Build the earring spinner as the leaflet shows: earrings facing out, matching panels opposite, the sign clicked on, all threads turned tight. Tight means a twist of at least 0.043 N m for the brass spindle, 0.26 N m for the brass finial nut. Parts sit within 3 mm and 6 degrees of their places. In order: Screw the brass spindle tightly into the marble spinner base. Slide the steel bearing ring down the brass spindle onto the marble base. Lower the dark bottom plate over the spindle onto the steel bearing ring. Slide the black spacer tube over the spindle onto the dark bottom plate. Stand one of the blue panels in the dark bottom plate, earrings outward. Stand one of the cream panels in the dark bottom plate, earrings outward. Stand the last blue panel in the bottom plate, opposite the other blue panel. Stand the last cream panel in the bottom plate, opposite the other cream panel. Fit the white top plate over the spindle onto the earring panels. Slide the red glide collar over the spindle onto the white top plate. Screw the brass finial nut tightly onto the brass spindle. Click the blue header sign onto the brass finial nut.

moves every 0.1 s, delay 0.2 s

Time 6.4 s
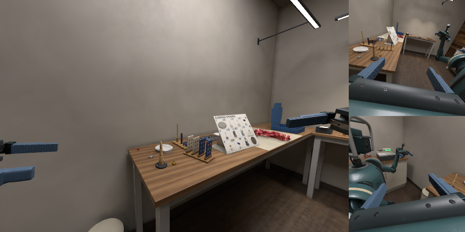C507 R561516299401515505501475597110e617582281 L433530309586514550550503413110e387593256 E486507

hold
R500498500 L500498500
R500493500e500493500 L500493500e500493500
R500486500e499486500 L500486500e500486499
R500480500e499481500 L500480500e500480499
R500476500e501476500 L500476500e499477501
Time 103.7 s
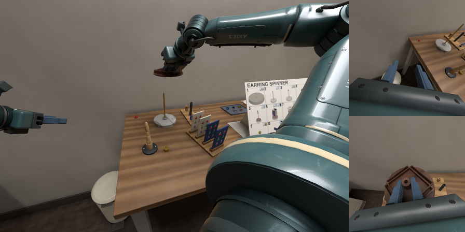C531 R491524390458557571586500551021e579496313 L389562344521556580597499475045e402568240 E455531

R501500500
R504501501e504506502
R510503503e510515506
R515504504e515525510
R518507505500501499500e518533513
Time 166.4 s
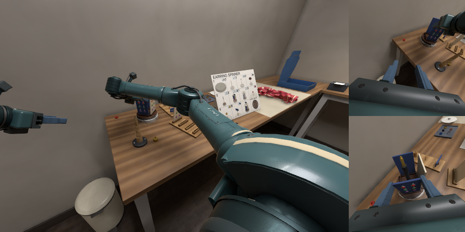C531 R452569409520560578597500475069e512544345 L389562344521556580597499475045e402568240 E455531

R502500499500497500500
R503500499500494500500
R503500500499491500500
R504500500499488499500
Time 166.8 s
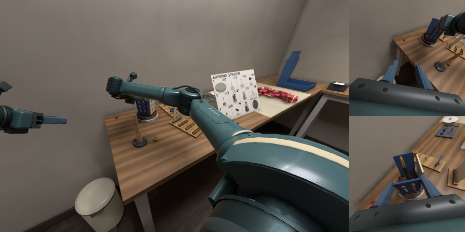C531 R452569409518560578597500477069e513544345 L389562344521556580597499475045e402568240 E455531

R505500500500485500500
R507500500500484500500
R507500500500484500500
R506500500500484500500
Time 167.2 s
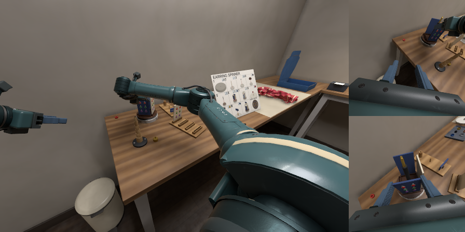C531 R454569409504560580600500495069e524545348 L389562344521556580597499475045e402568240 E455531

R506500501500483499500
R506500501500483499500
R506500502499484500500
R506500502499484500500
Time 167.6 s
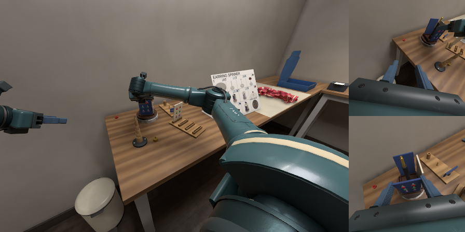C531 R456569409484560579598500520069e537546349 L389562344521556580597499475045e402568240 E455531

R506501502500483500500
R506501502500483500500
R506500503499484500500
R506500503499484499500
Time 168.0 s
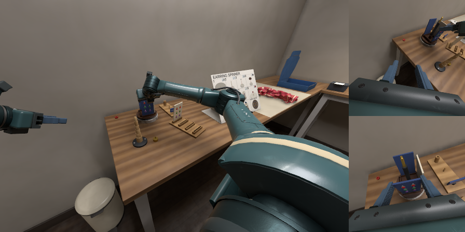C531 R459569410465560572590500544069e549546348 L389562344521556580597499475045e402568240 E455531

R506500503500484499500
R505501504500484499500
R505501504500484499500
R505500505500484499500
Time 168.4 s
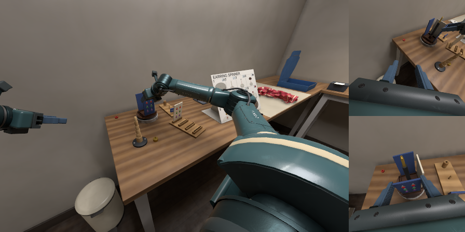C531 R461569412448560561576500565069e557547346 L389562344521556580597499475045e402568240 E455531

R505501505500484499500
R504501505500484499500
R504501505500484499500
R503501505500484499500
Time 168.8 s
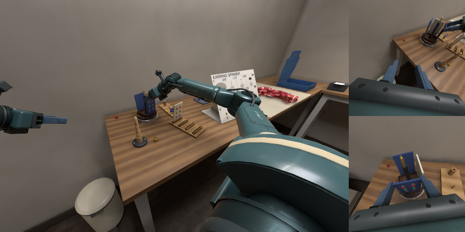C531 R464569414433560544555500583069e559547345 L389562344521556580597499475045e402568240 E455531

R503501505500484499500
R502501505500486499500
R502501504500489499500
R501501502501493499500
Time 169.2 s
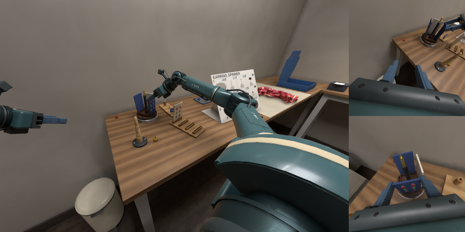C531 R465569416425560529536501593069e556549346 L389562344521556580597499475045e402568240 E455531

R501501501501496499500
R501501501500498499500
hold
hold
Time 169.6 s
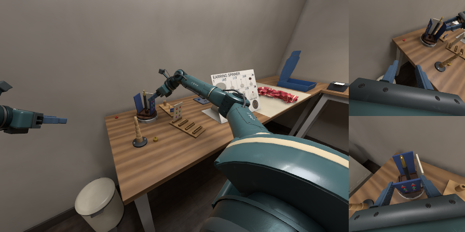C531 R465569417422559520524500597069e551549347 L389562344521556580597499475045e402568240 E455531

R501501500500500499515
hold
R500499500
hold
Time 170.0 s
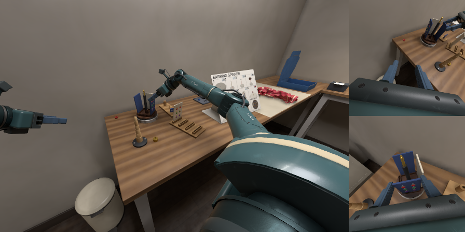C531 R465569417422560519524500597074e551549347 L389562344521556580597499475045e402568240 E455531

hold
hold
hold
hold
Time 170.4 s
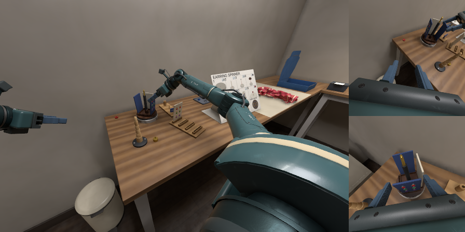C531 R465569417422560519524500597084e551549347 L389562344521556580597499475045e402568240 E455531

Re498506500
Re496512500
Re495513500
Re494515499
